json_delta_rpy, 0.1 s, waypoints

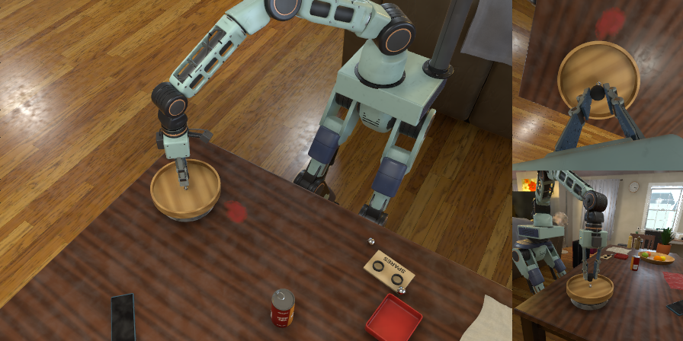R 590 -304 112, -1 -1 -100, 72 69 -1, 29. Camera 1171 373 1147, -52 -38 -76, -58 81 -1

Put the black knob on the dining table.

{"arm": {"position": {"x": -2.6, "y": 1.9, "z": 10.0}, "rotation": {"roll": 0.0, "pitch": 0.0, "yaw": -5.0}, "grip": 0.15}}
